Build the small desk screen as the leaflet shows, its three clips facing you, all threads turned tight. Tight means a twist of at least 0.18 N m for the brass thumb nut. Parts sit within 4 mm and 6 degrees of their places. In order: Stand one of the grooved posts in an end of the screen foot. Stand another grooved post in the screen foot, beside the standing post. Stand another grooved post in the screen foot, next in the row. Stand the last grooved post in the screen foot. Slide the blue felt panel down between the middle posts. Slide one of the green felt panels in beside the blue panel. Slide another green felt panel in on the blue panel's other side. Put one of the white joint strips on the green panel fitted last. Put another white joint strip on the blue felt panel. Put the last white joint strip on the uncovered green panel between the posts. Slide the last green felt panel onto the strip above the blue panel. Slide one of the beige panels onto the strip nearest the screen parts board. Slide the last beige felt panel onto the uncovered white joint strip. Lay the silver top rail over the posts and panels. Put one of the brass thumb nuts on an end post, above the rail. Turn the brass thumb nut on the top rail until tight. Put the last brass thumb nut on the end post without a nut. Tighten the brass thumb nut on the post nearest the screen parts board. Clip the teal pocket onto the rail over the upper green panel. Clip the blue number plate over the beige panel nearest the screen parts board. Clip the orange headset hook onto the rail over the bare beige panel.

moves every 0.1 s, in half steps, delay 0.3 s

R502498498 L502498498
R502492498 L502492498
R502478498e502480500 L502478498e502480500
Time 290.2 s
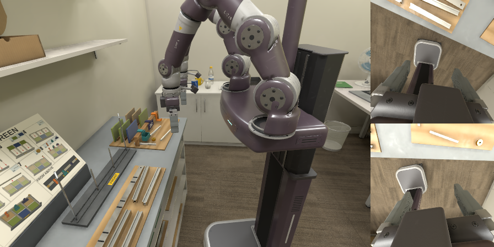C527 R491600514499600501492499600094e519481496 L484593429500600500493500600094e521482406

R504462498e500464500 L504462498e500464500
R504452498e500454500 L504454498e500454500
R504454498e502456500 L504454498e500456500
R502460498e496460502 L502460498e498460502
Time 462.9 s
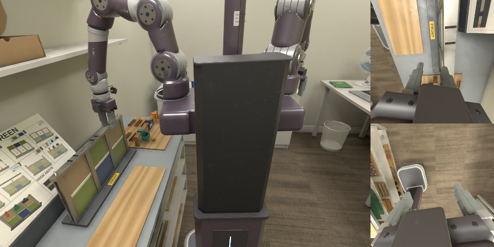C527 R622588483501600501600499499094e603468458 L413604453500600499414500550040e439484444

L568564600502554498500
L562566603502554498500
L554568605504554500500
L548570607504556500500
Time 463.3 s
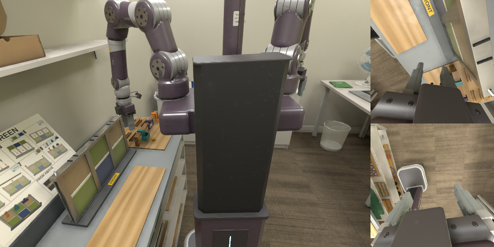C527 R621587483501600501600499499094e603468458 L426616471500600499434501575040e441491457

L542570610502556500500
L536566608502554500500
L532566602502550498500
L525560585504542498500
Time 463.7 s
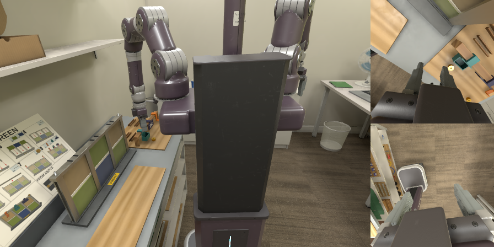C527 R622588484501600501600499499094e603468458 L436631493500600499468501595040e447505475

L520556567504534500500
L512544539504522500500
L505534514
L502518502502502500500
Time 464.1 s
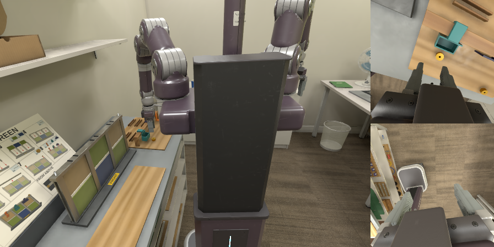C527 R622588484501600501600499499094e603468458 L442646515500600499504501600040e455525489

L500506498
hold
hold
L496514500
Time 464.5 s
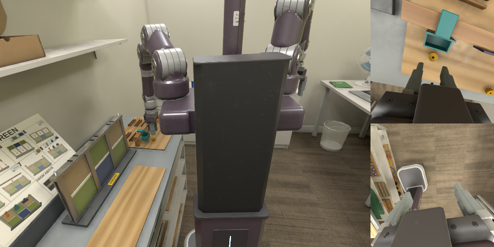C527 R622588483501600501600499499094e603468458 L443650517500600500508500600040e455530491

L490532501
L486548499
L488552499
L492546498
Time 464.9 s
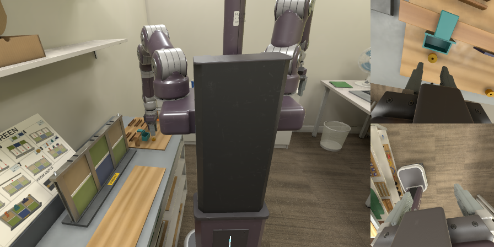C527 R622588483501600501600499499094e603468458 L442653517500600500508500600040e455531491

L498532498
L500516498
hold
hold
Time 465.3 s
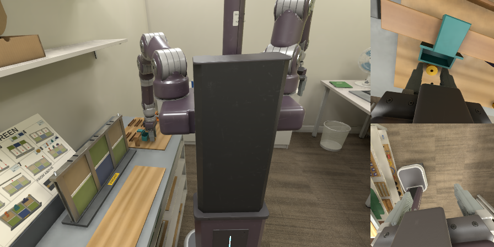C527 R621588484501600501600499499094e603468458 L440664517500600500508500600040e453544490

L502498498500500500477
hold
hold
hold
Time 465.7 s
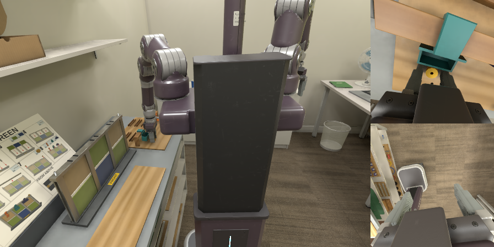C527 R622588483501600501600499499094e603468458 L440664517500600500508500600024e453544490

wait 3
L500498498
hold
hold
L500488492500498500500
L501476484500492500500
L502464460500476500500
L502456432500458500500
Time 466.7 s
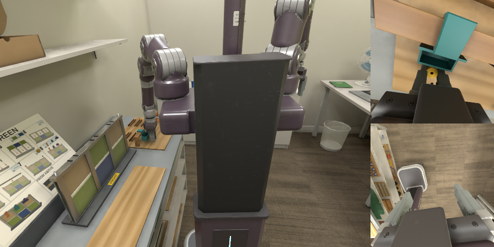C527 R622588484501600500600499499094e603468458 L440664517500600500508500600024e453544490

L503450408500442500500
L502448392498434500500
Re500500500 L501448382498428500500e479436447
Re500500498 L501448378498422498500e476440437
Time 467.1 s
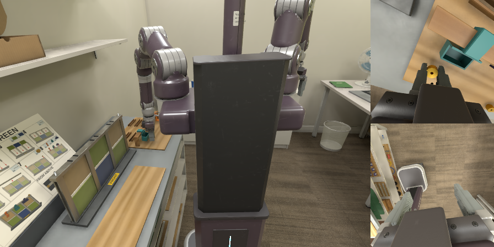C527 R622588484501600500600499499094e603468458 L440656507500600501485499599024e452535488

Re500500498 L495446374498420498500e461440440
L489446374500420500500
L483446375500418500500
L475446377500418500500
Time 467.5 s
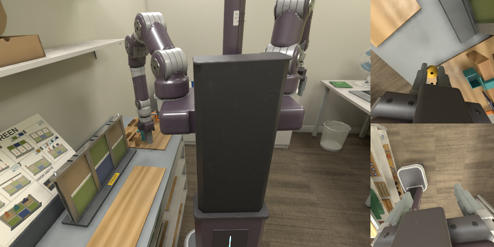C527 R622588484501600501600499499094e603468458 L440645482500600500436500577024e447521477

L471446379498420500500
L467446376496420500500
L459448380496420500500
L451446383498420500500
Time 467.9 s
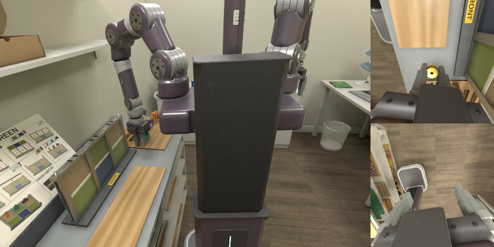C527 R621588484501600500600499499094e603468458 L436634457500600502404499529024e437509460

L447448387498422500500
L446448389498422498500e523456405
Re502500500 L440448393498424498500e531466420
L436448394500424500500
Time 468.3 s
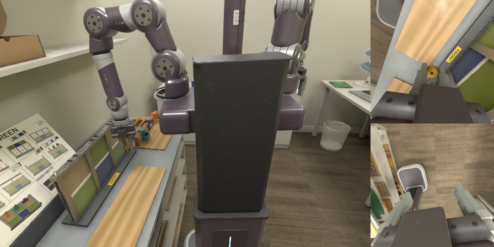C527 R622587483501600501600499499094e603468458 L426621428500600501406500465024e432495428

L430448390498426500500
L426452396498428498500
L422450398498430498500
L424454404498434500500
